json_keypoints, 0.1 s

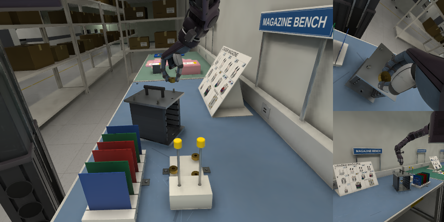R 379 -166 251, 0 0 -100, -52 85 0, 19, tips 14 22 105, 21 54 105, 5 54 105, -8 36 47, -18 35 43. Base. Camera 78 -677 415, 43 80 -43, 87 -49 -6
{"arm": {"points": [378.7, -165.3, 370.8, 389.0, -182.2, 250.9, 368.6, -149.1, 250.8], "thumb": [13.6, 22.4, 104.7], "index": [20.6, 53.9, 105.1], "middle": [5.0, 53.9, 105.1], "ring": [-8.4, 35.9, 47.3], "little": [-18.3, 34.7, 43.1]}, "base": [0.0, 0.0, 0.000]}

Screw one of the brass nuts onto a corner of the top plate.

{"arm": {"points": [411.6, -114.5, 357.5, 419.5, -123.9, 237.5, 403.7, -105.8, 237.5], "thumb": [14.6, 44.4, 96.7], "index": [18.8, 43.7, 101.7], "middle": [4.7, 43.7, 100.7], "ring": [-8.5, 36.1, 47.2], "little": [-18.0, 34.8, 43.1]}}
